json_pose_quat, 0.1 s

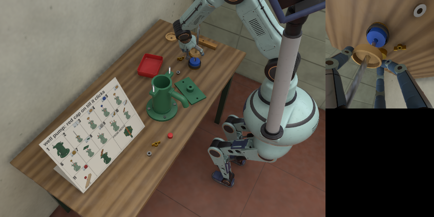R 440 -106 833, 2 -50 -86, 100 2 1, 44, tips 0 -72 146, 4 6 147, -8 6 146. Base. Camera -79 982 1897, 32 -50 -80, -84 -54 0
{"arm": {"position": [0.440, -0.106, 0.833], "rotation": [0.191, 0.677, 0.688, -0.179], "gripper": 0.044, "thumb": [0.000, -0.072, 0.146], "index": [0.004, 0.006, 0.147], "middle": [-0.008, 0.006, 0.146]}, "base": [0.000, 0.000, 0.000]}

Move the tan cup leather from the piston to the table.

{"arm": {"position": [0.440, -0.106, 0.877], "rotation": [0.190, 0.677, 0.688, -0.180], "gripper": 0.029, "thumb": [0.000, -0.059, 0.148], "index": [-0.007, -0.004, 0.139], "middle": [0.003, -0.002, 0.139]}}
